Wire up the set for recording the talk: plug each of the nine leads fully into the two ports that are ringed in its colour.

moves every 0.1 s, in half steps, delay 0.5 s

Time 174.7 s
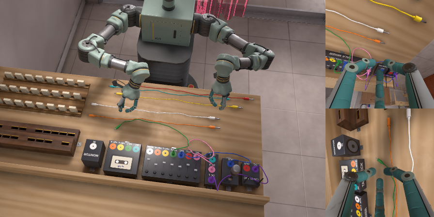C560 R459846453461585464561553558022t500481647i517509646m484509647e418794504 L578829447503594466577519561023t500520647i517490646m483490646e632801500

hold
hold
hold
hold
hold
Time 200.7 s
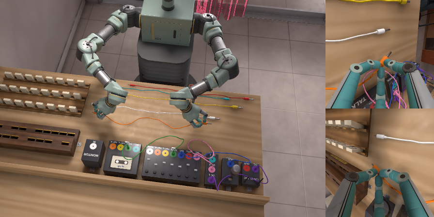C560 R427854451451587507574546450005t500485646i508502644m493501643e416793505 L555854436549586491585454525009t500520647i508498643m492499643e585791478

R537442463448542456500 L413438471462456557500
R540442463448542456500 L412438472462456557500
R540442463450542454500 L412438472462456557500
R540442463450542454500 L412438472462456557500
R538446459450542454500 L412442469462458557500
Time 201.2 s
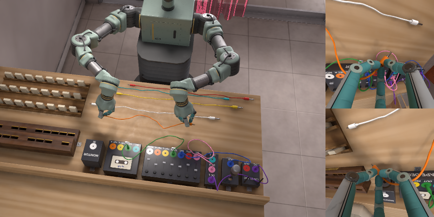C560 R435843442477596485562503421005t500485646i508502644m493501643e409790510 L536842430518596479582497557009t500520647i508498643m492499643e586787479

R532460438453538459500 L416456448466462552500
R525482415461532466500 L422476424471468546500
R512516399473522476500 L443512405480478530500
R504546400 L466546403
R498572423 L483574422
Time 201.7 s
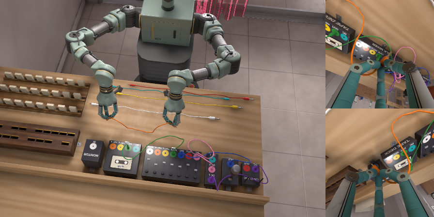C560 R442834434495591459535463414005t500485646i508502644m493501643e403791515 L520832424494591459558536573009t500520647i508498643m492499643e586785480

R496584451 L493588448
R497586475 L499588473
R500576490 L502578488497500500500
R501552496 L503554497
R500528500499500502500
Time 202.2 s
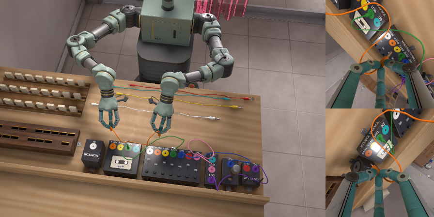C560 R446830417503577436503436423005t500485646i508502644m493501643e405797512 L503827409480577439525564573008t500520647i508498643m492499643e577790477

hold
hold
hold
hold
hold
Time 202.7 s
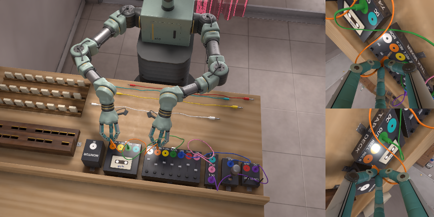C560 R446846410503576435502435424005t500485646i508502644m493501643e407807509 L502843402479576438524565572008t500520647i508498643m492499643e574802475

hold
R503496503 L503498503
hold
hold
R505508504497500500500 L503508500495500503500
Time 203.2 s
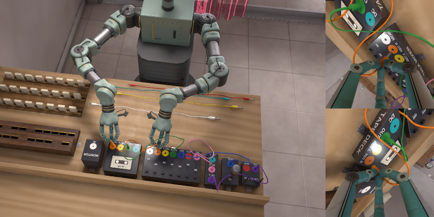C560 R446848410503576435503435424005t500485646i508502644m493501643e407808509 L502845402479576438524565572008t500520647i508498643m492499643e575803475

R506518505493500499500 L502516501491500505500
R505524504 L502518501
R503518503
R501510498 L503508503
R500504497 L503510503
R500504500 L503512505
R502506504 L502512504
hold
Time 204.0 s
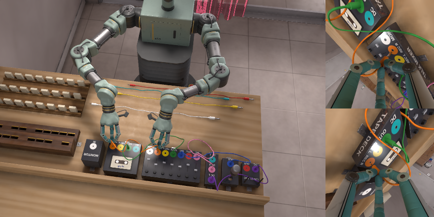C560 R446850410503574433503433426005t500485646i508502644m493501643e406810509 L502847401478574436522568570008t500520647i508498643m492499643e576805475

hold
R502502504
hold
hold
R502498501
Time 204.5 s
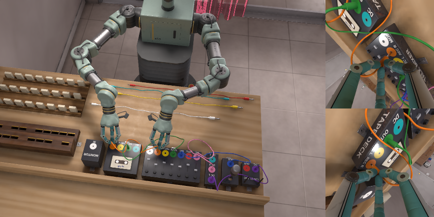C560 R446852409503574432502432427005t500485646i508502644m493502643e406812509 L502849401478573435522568569008t500520647i508498643m492499643e577806475

R502492501
R502486501
R502480501
R502476501
R502478501
hold
